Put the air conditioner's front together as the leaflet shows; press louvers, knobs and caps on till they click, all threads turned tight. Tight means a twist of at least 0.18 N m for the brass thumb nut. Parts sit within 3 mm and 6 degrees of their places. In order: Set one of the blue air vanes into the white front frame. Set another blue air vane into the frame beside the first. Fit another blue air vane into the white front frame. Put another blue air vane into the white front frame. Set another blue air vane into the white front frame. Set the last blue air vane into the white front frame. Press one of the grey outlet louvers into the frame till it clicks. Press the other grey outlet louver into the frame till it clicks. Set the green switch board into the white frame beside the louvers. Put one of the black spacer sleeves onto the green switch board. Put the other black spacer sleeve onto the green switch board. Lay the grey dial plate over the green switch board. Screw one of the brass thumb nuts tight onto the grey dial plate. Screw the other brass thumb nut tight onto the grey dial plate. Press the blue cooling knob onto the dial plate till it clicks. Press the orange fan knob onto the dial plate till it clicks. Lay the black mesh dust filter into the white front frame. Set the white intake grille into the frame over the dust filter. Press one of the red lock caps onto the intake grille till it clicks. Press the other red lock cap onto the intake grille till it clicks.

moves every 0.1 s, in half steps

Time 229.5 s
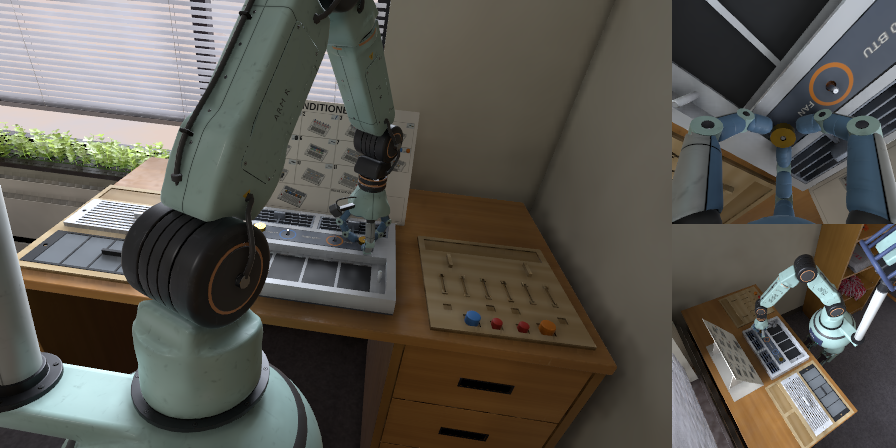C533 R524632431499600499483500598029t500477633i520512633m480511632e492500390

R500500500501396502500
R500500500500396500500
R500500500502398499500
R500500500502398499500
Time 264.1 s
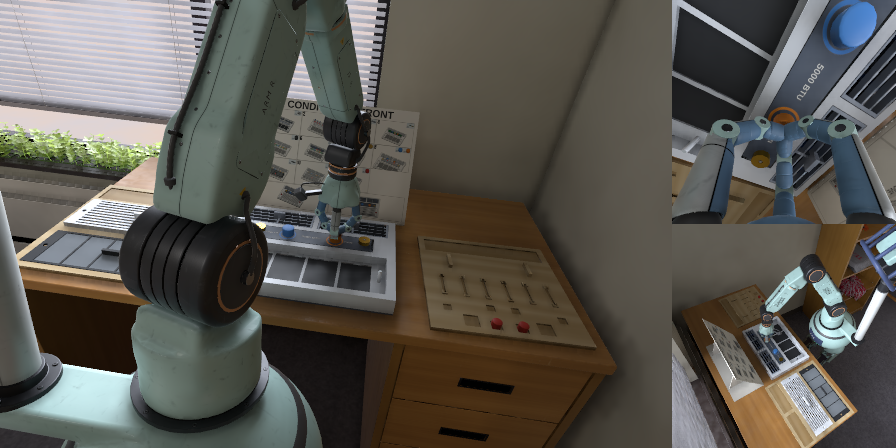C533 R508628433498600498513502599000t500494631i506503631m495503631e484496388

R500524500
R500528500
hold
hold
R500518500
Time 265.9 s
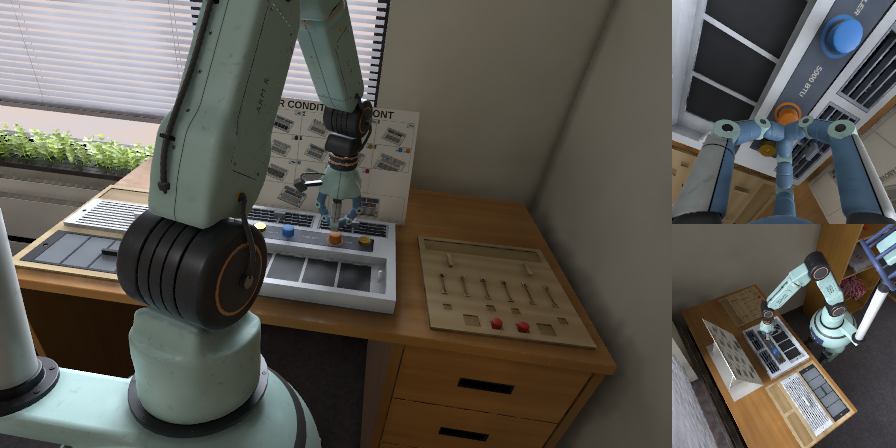C533 R507622430497600498513503599000t500494632i506504632m494504632e482493380

B476499500
hold
Ri498499498
hold
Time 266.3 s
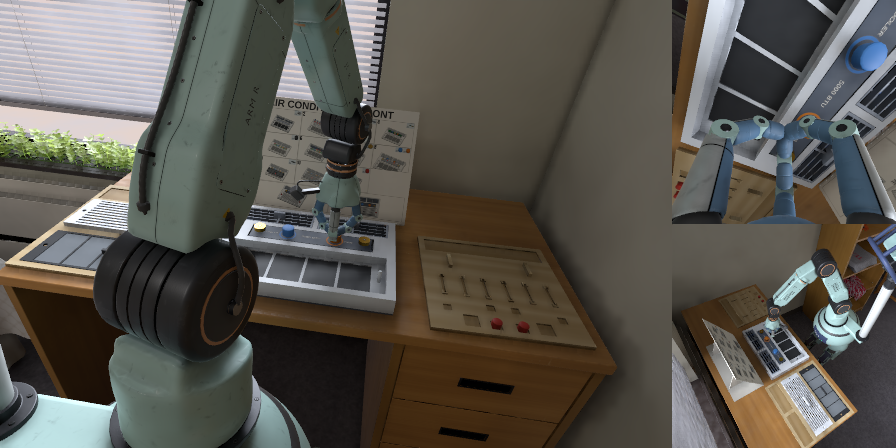C533 R506622423498600498513502599000t500492633i507504632m494504632e481493373

hold
hold
hold
hold
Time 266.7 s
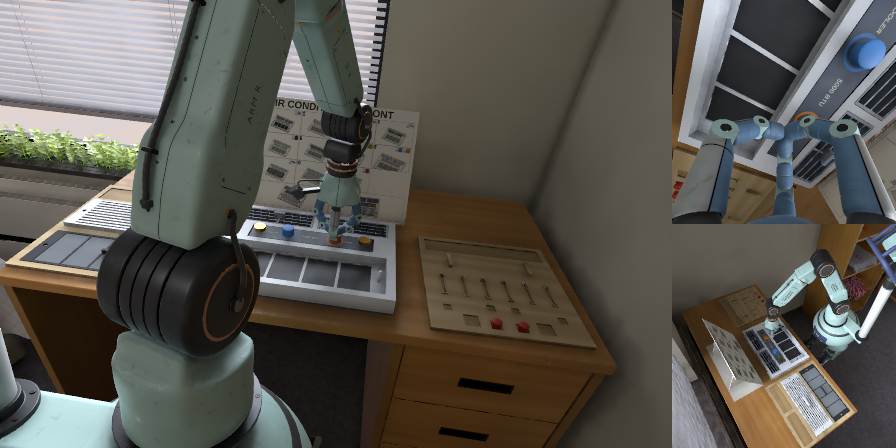C533 R507622423497600498513502599000t500493632i507504632m494504632e481493374

R488500500m501499499
R473500498t500496500i503502500m497502500
R451500497t500489501i509506501m490506501
R428500498t500486501i512507501m488507501
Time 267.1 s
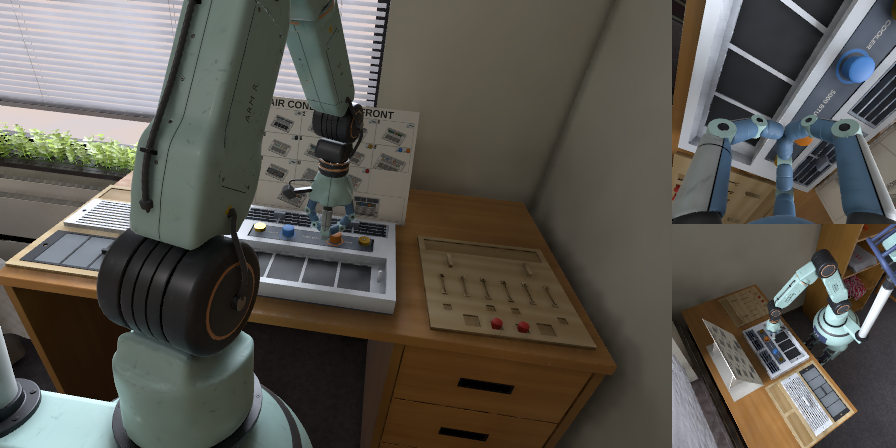C533 R501622423498600498513502599007t500488633i510506632m491506632e479492373

R405500498t500490500
R387500497
R379500495502500499500i502501500
R377500496m499500500
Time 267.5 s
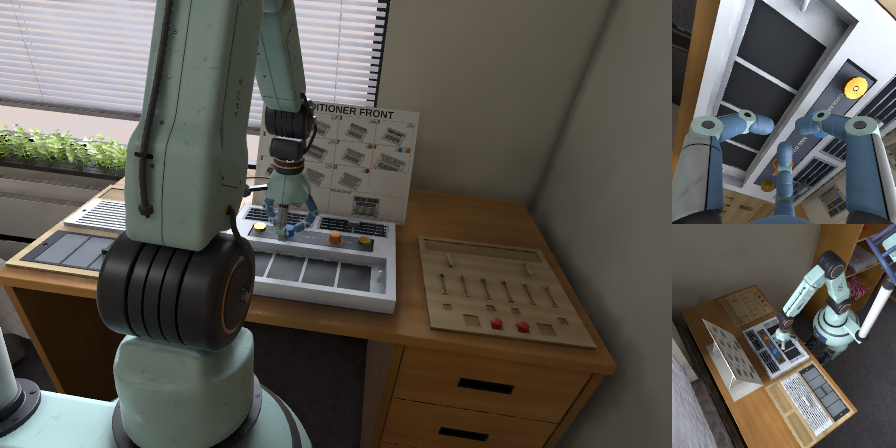C533 R478622423499600498513502599027t500478633i519512633m481512633e471490371

R376500497
R376502497i500499500m500499500
R377502496
R377500496
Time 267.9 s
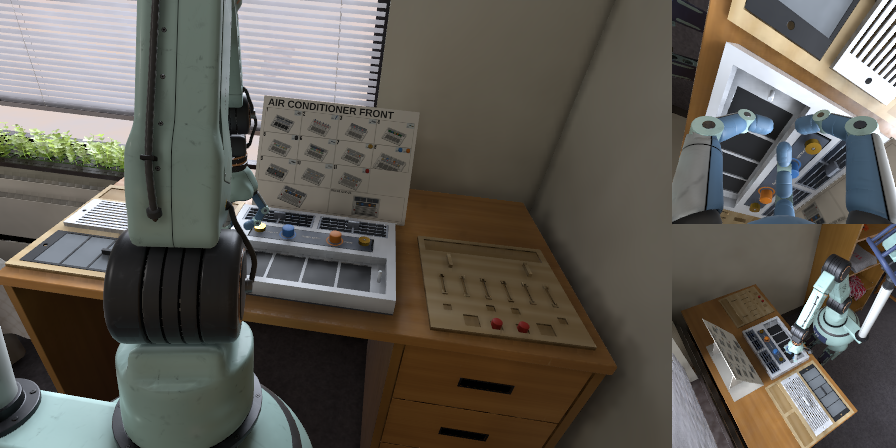C533 R451622422500600499513501599027t500478633i519511633m481511633e463489371

R375500496501500502500
R375500496
R375500496
R377500496
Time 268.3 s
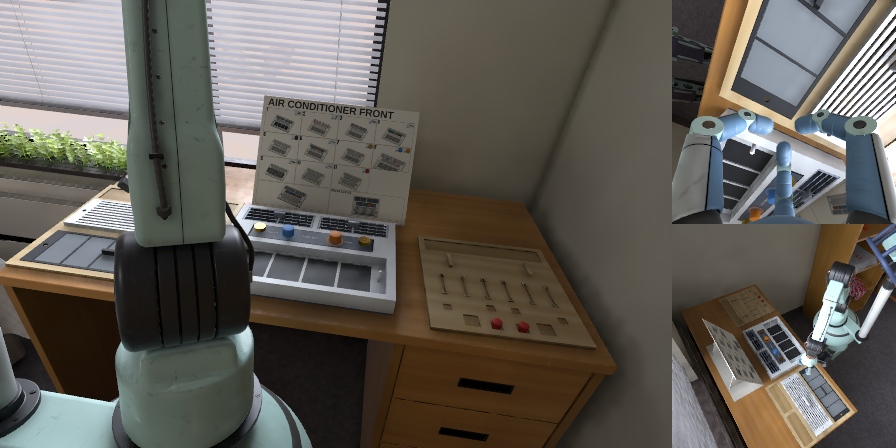C533 R425622421500600499513501599027t500478633i519511633m481511633e453491373

R376502497
R379504498501500502500
R390514498
R405526498
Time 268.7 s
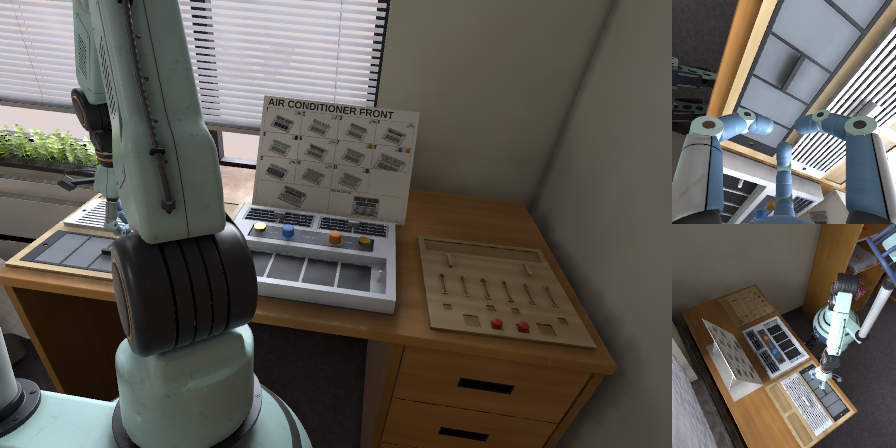C533 R399623420501600500513500599027t500478633i519511633m481511633e440497377

R433540499
R461546501
R483538499
R496524500
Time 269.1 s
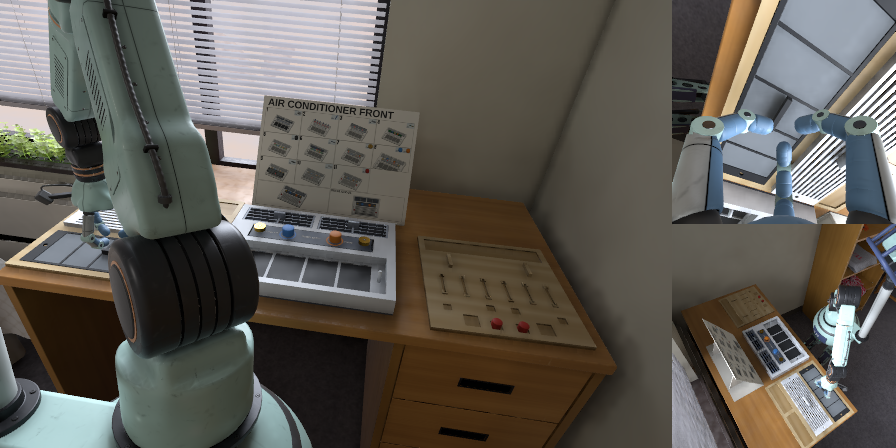C533 R388632420500600500513500599027t500478633i519511633m481511633e432503381

R500512500
hold
hold
hold
hold
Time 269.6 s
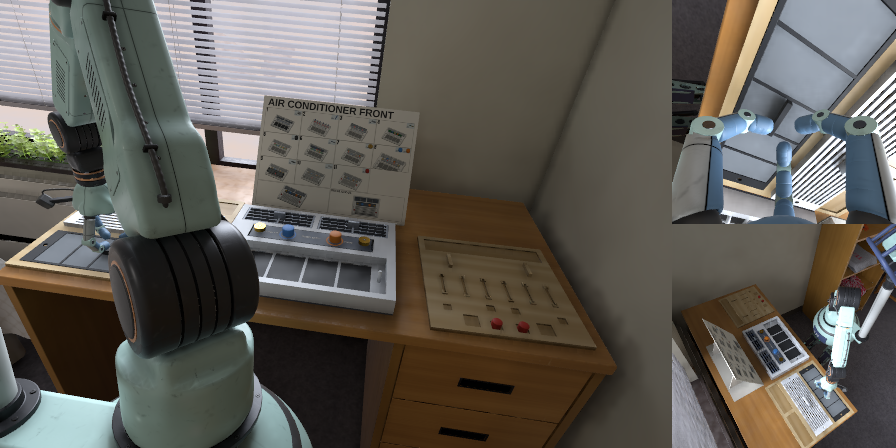C533 R388633420500600500513500599027t500478633i519511633m481511633e431504382

R502508499
R502516499
R502526499
R502530496
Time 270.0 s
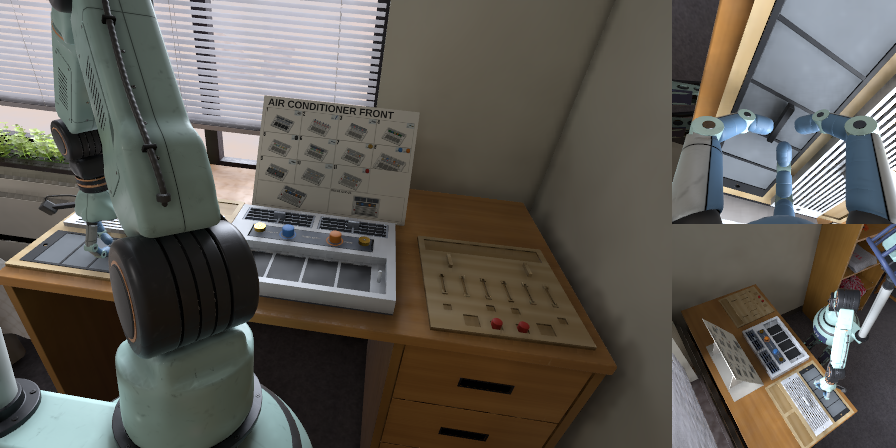C533 R389637419500600500513500599027t500478633i519511633m481511633e430506383

R502526496
R502516499
R500508500
hold
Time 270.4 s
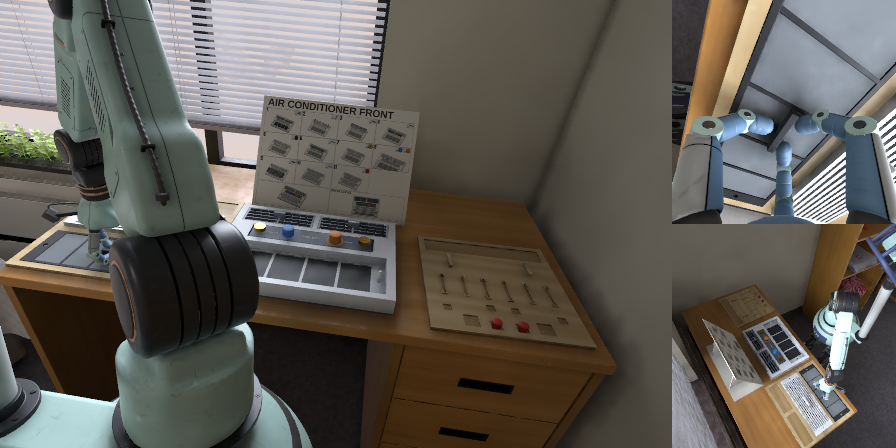C533 R389640419500600500513500599027t500478633i519511633m481511633e429508385

hold
Rt500505500i495497500m505497500
hold
Ri495497500
Rt500504500i495497499m505497500
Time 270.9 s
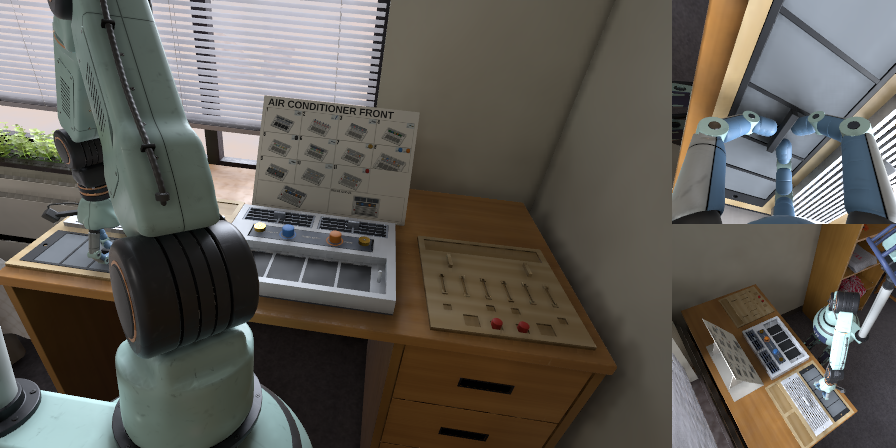C533 R389640419500600500513500599018t500483633i515508633m485508633e429508385

Ri495497499m505497500
Rt500504500i495497500m505497500
Rt500499500i500500499m505497500
Rm505497499
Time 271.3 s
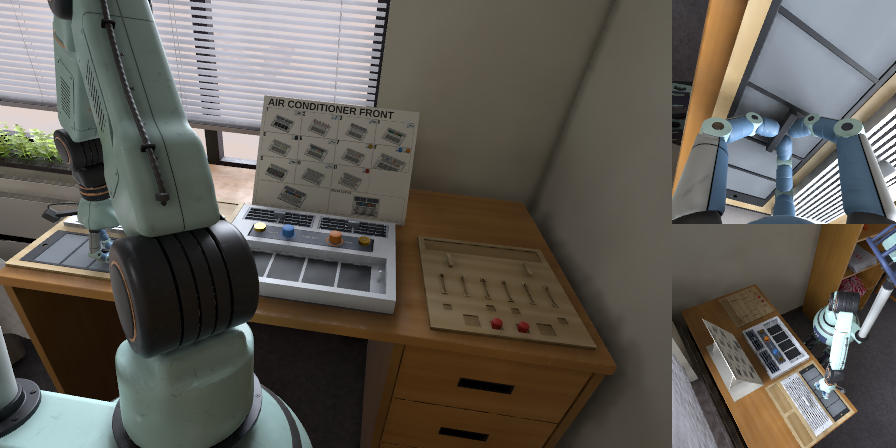C533 R389640419500600500513500599010t500485633i511507633m490506634e429508385

R500500500m506496498
Rt500501500i500499500m504497499
Rt500505497i495497497m505496495
Rt500509495i490494493m509493491
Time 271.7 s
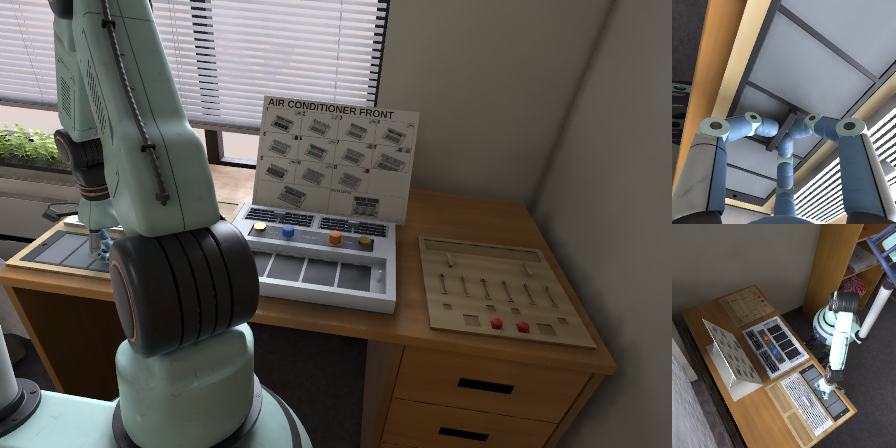C533 R389640419500600500513500599008t500485633i511506632m493506634e429508385

Rt500511493i487492490m513491487
Ri490493493m511491490
Ri490493492
Rm510490491
hold
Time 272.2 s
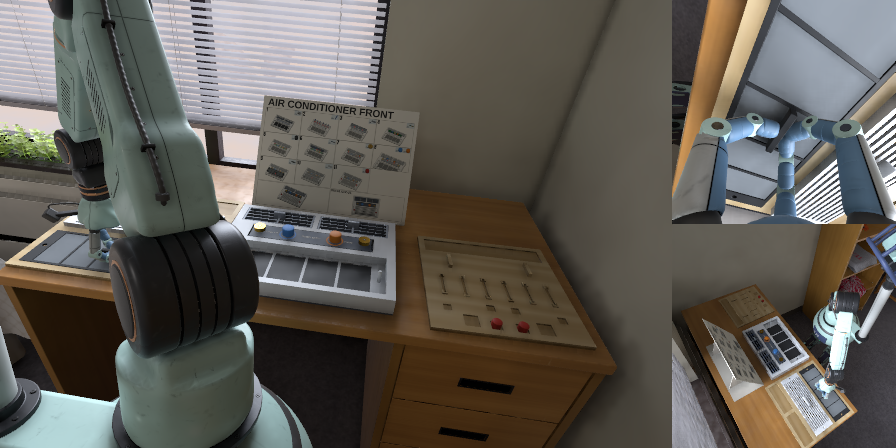C533 R389640419500600500513500599004t500486632i508506631m495506632e429508385

R500498500
R499488498
R499476498
R503454498
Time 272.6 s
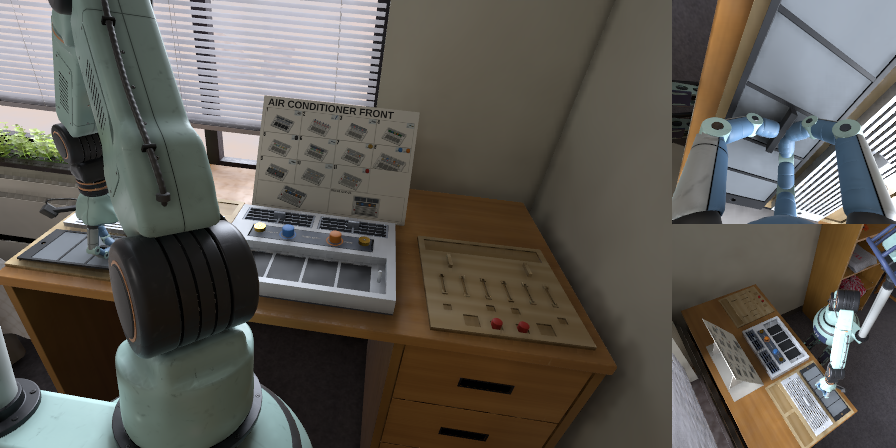C533 R389637419500600500513500599004t500486632i508506631m496506632e430506384

R512434500
R534420498
R563418496
R593446494
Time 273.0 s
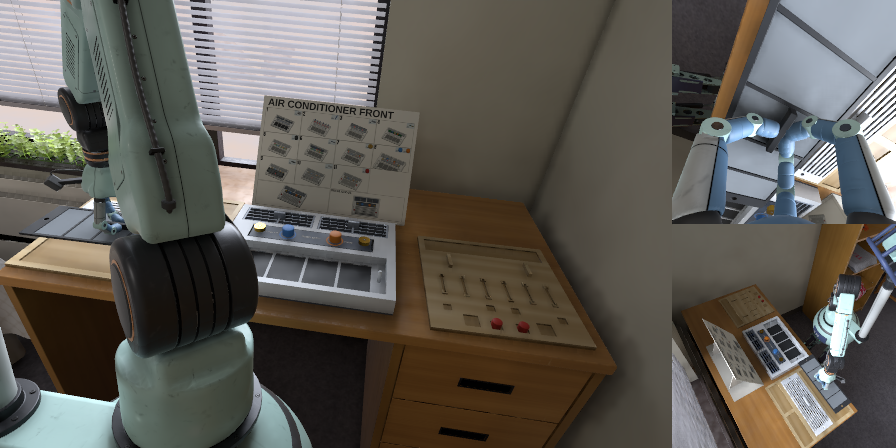C533 R399620418499600500513500599004t500486632i508506631m496506632e440496375

R611478492
R618496492
R618500492t500510493m509490491
R620500491502500499500
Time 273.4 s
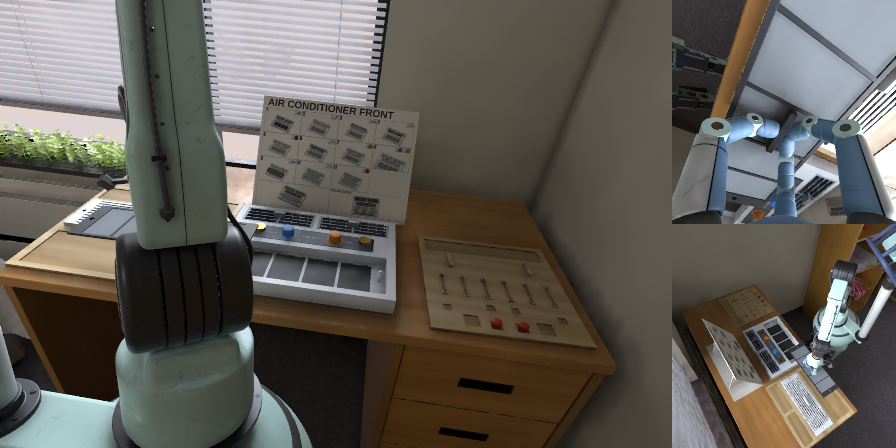C533 R424619417499600500513500599004t500486632i508506631m496506632e453489369

R622500492
R621502493
R621502493
R622500492
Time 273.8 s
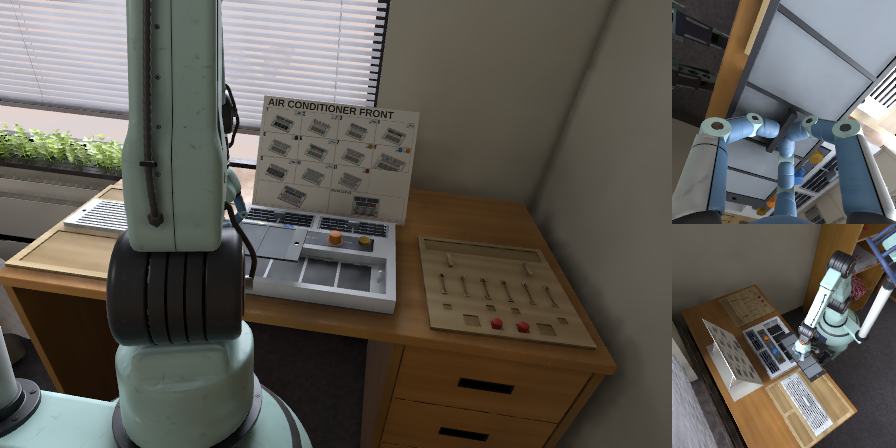C533 R451619415498600501513499599004t500486632i508506631m496506632e463486364

R620500491m508489492
R621500493
R620502491
R612508491
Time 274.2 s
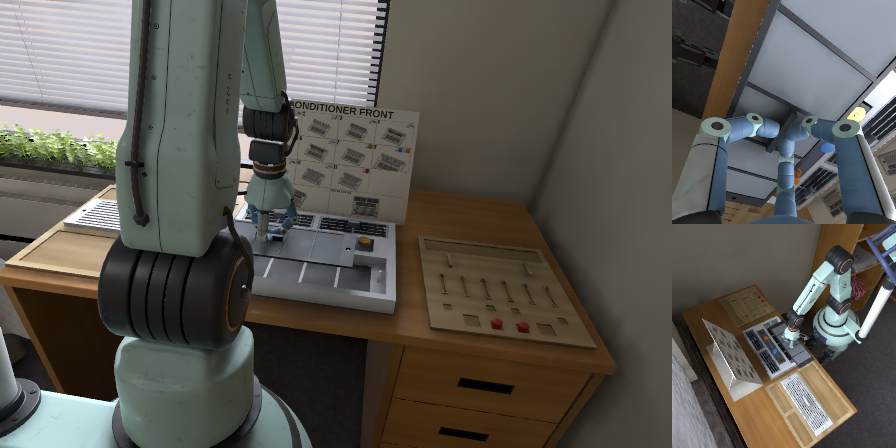C533 R476619413498600501513499599004t500486632i508506631m495506632e469485362

R597514493m511491489
R573526497
R547536499
R526532500
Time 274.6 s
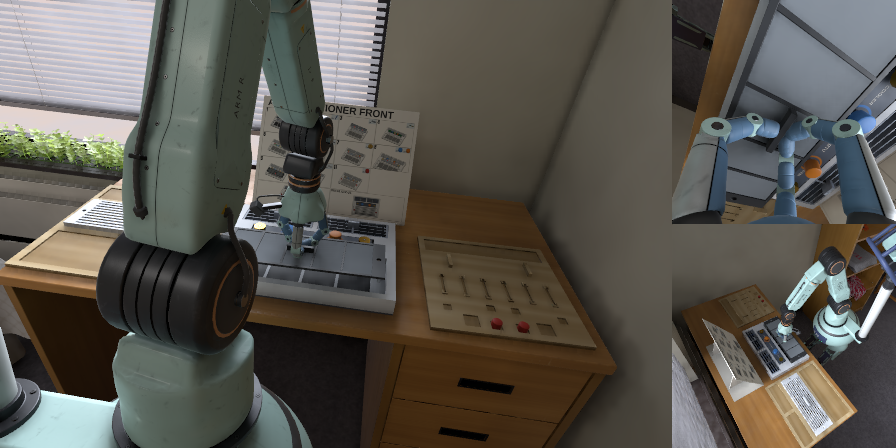C533 R490625412498600501513499599004t500486632i508506631m496506632e474488367

R510520501
R503510501
hold
R500502500
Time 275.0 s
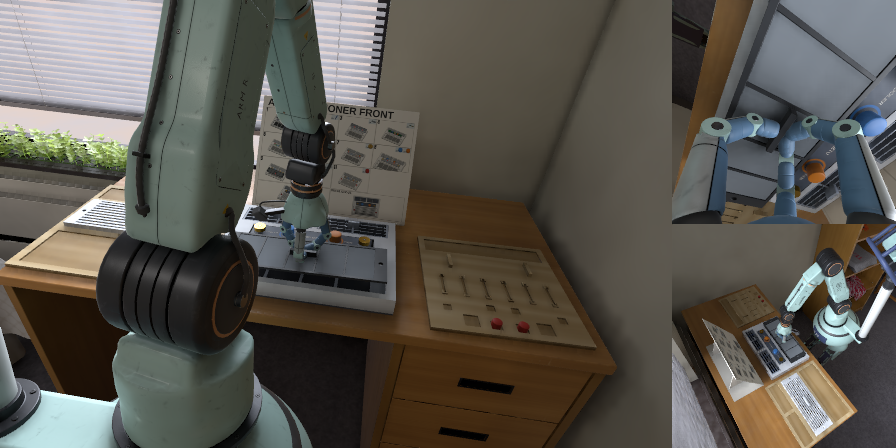C533 R491627412499600501513499599004t500486632i508506631m496506632e476489369

hold
hold
hold
R501500497
R501500494506500501500
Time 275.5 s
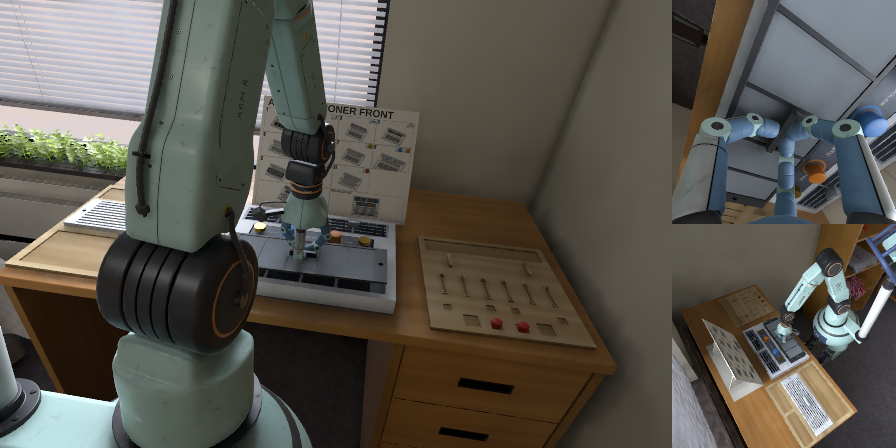C533 R491627412499600502513499599004t500486632i508506631m496506632e476489369

R501502494507502500500
R502508496503502501500
R500510500
R500510500
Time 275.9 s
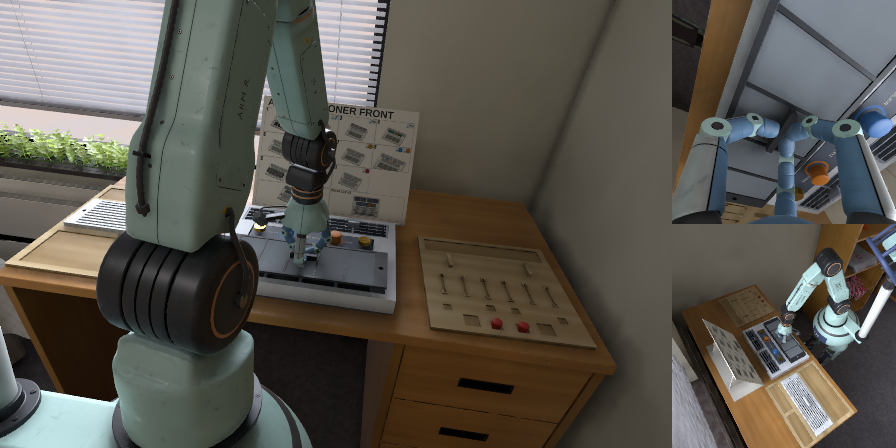C533 R491629411498600504514496599004t500486632i508506631m496506632e476489370

R500510500
R500510500
R500510500
R500510500
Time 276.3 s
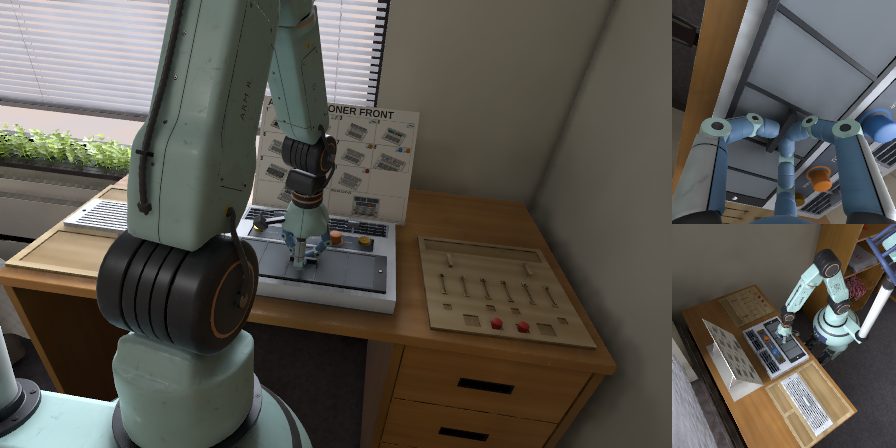C533 R491631411498600504514496599004t500486632i508506631m496506632e477491371

R500510500
R500510500
R500510500
R500510500
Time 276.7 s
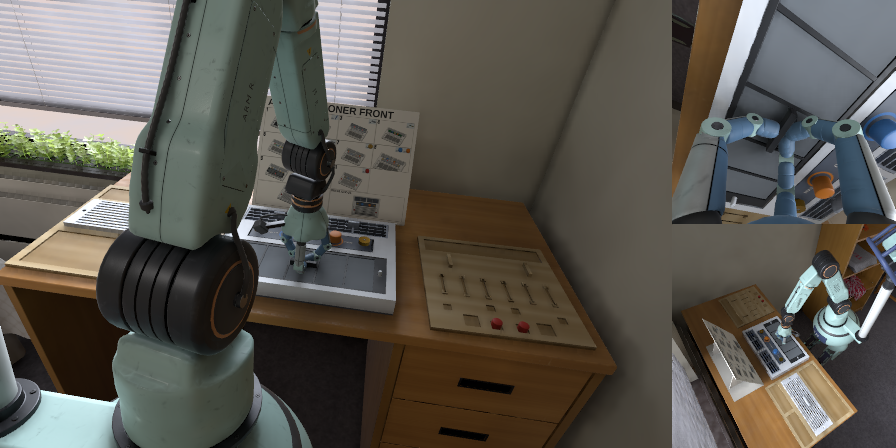C533 R491633411498600504514496599004t500486632i508506631m496506632e477492373

R499510498
R499510498
R500510500
R500510500
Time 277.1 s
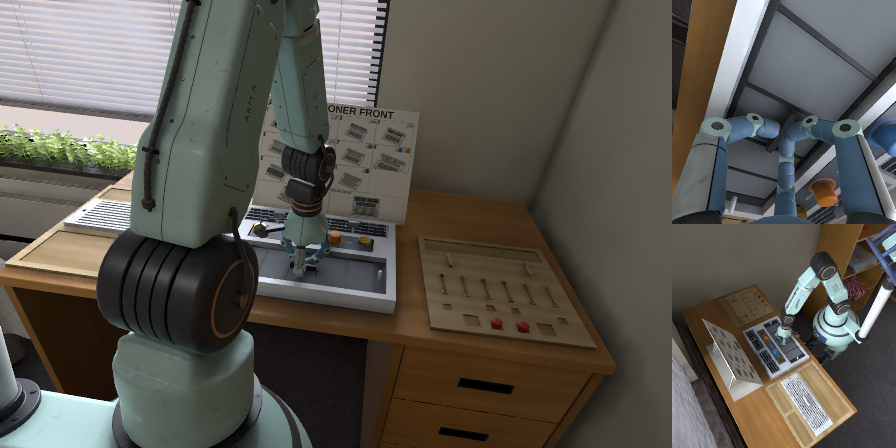C533 R491636411498600504514496599004t500486632i508506631m496506632e478493375

R500506500
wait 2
Rt500507496i492494494m508492493
Rt500503499i497498498m503497498
Rt500499500i501501500m499500500
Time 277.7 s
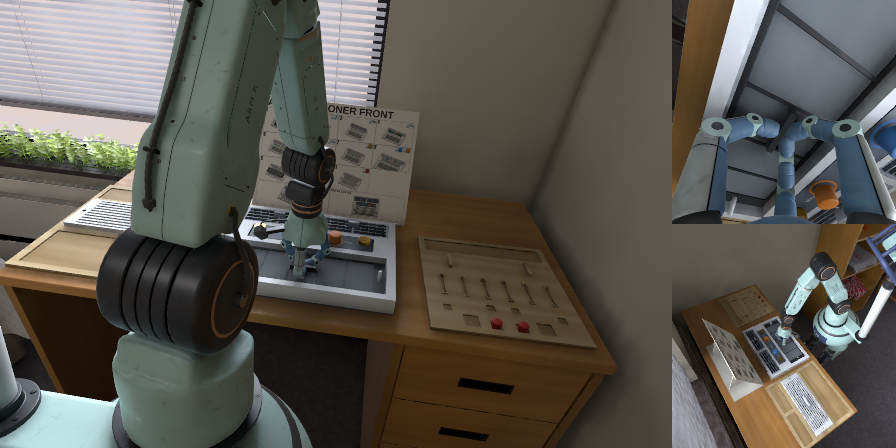C533 R491636411498600504514496599005t500486632i508506631m495506632e478494376

Rt500497500i503502500m497502500
Rt500495500i505503500m496503500
Rt500493499i506503500m489505499
Rt500497500i506502501m490503500
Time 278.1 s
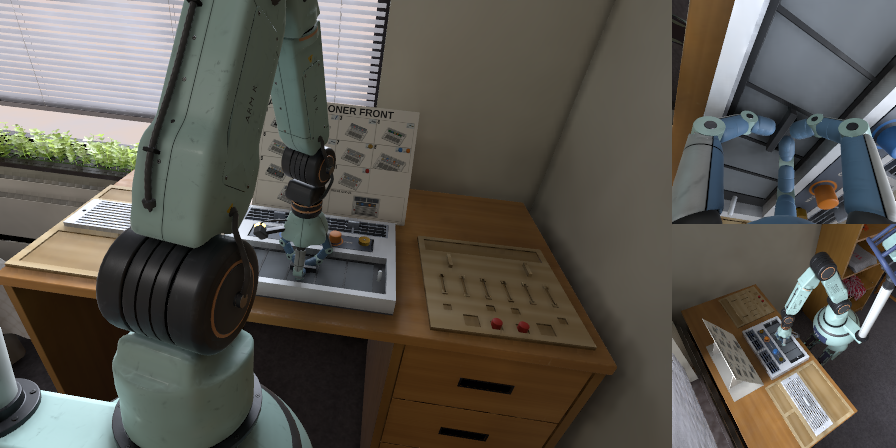C533 R491636411498600504514496599018t500480632i513509631m489510632e478494376

Rt500500501m493501500
R500496500t500502501
R500484500t500501500
R496468500
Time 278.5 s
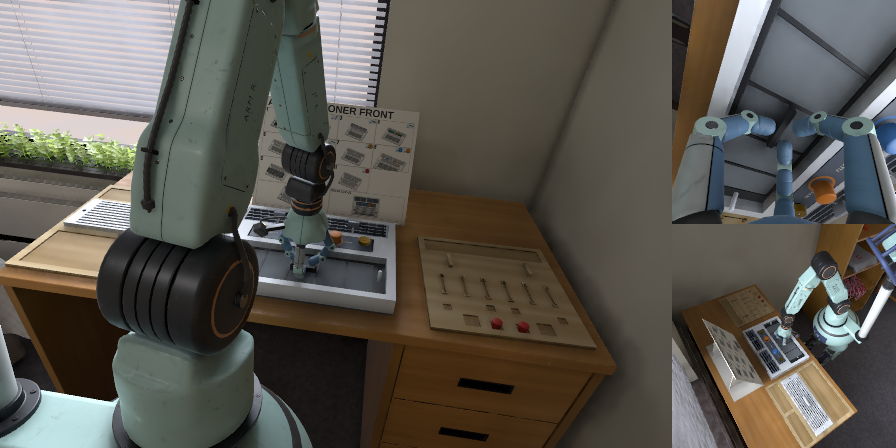C533 R491634411498600504514496599022t500481633i516510632m484510632e478493375

R488444503
R468434513t500498500i503501501m498501501
R431448529m498501500
R397472543
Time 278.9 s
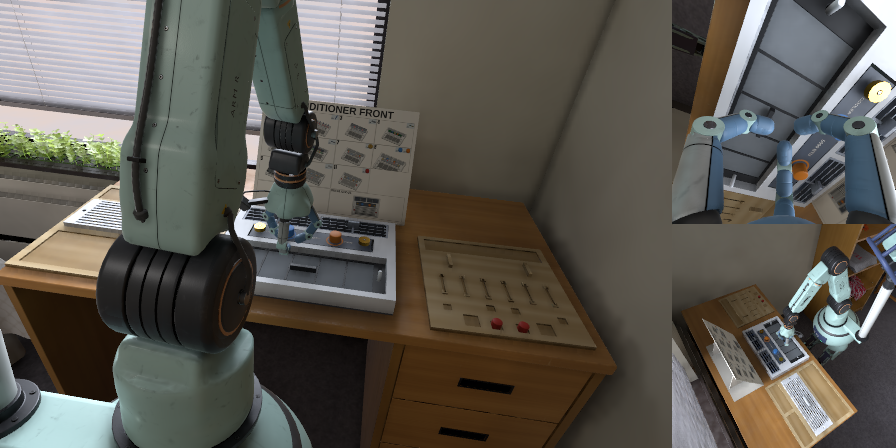C533 R480622416499600504514496599025t500479633i518510633m483511633e472487366

R383488550497500499500
R379496552m499500500
R379500552
R378502550499498503500
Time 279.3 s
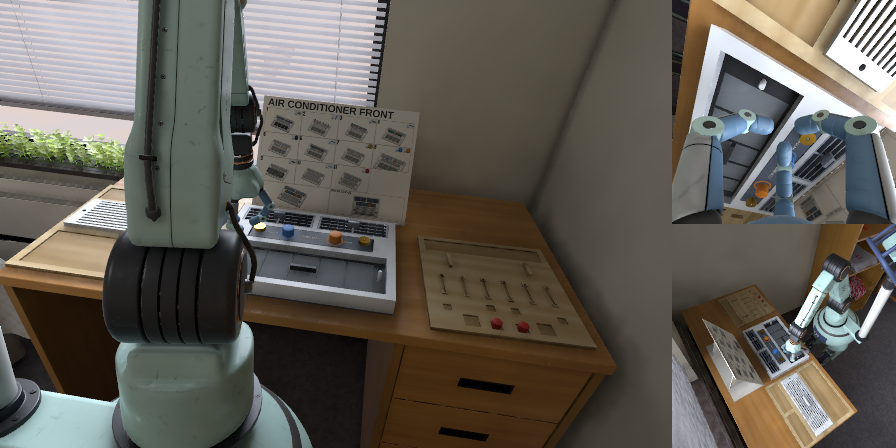C533 R454621427500600503514497599026t500479633i519511633m482511632e464489370

R378502550
R378502550498500501500
R378502550
R379500552
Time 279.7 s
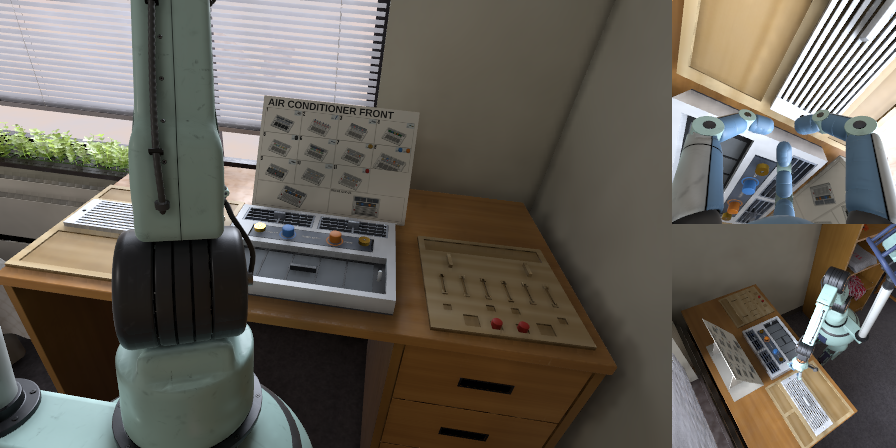C533 R428621438500600501513499599026t500479633i519511633m482511632e454495379

R381500551
R380502549499498503500
R386506548
R401512541498500501500
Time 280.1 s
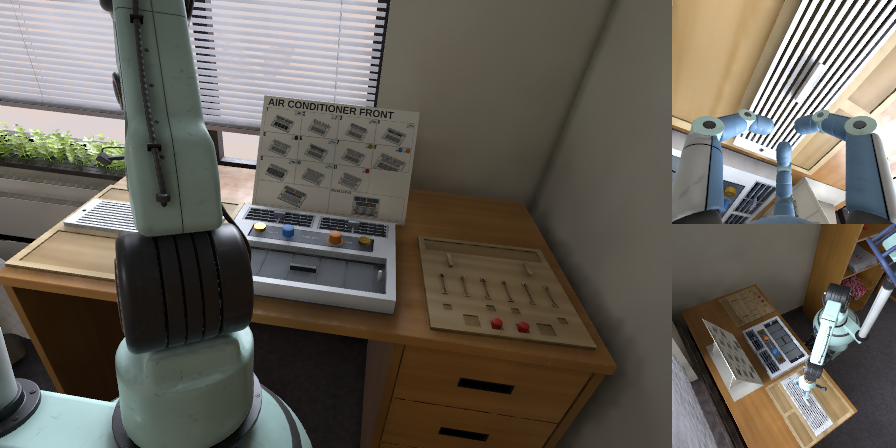C533 R403622448500600500513500599026t500479633i519511633m482511632e441505388

R425524531
R450534522
R475532513
R490522504
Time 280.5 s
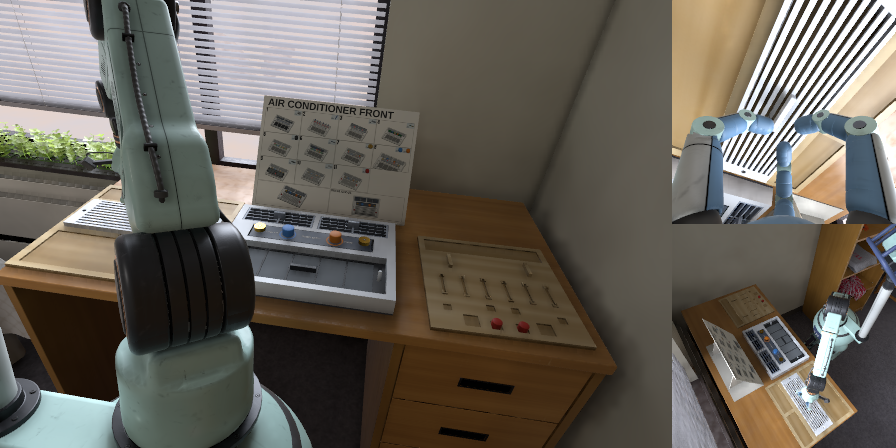C533 R393628452500600500513500599026t500479633i519511633m482511632e434514393

hold
R502502499
hold
hold
hold
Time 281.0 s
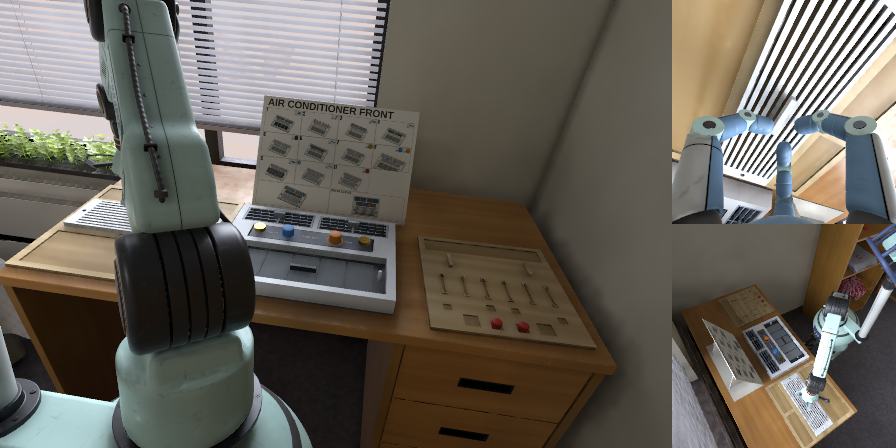C533 R393629452500600500513500599026t500479633i519511633m482511632e433514394

R500510500
R501520502
R501532502
R501538502
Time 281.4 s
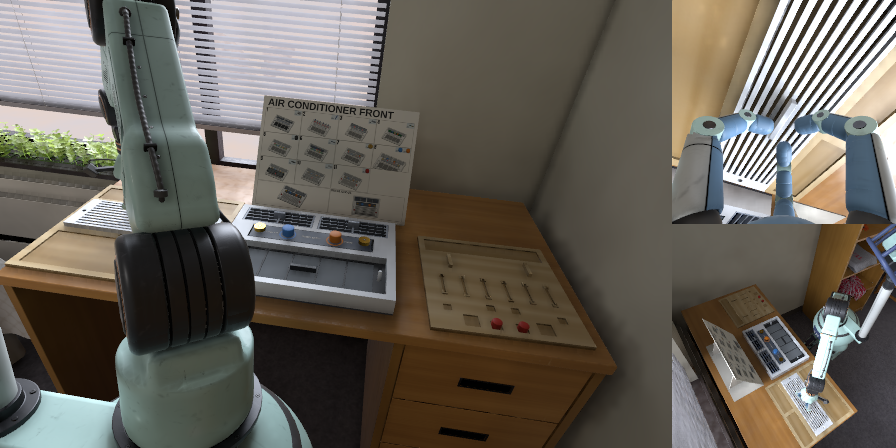C533 R393633452500600500513500599026t500479633i519511633m482511632e433516395

R501534502
R499520503
R500510500
hold
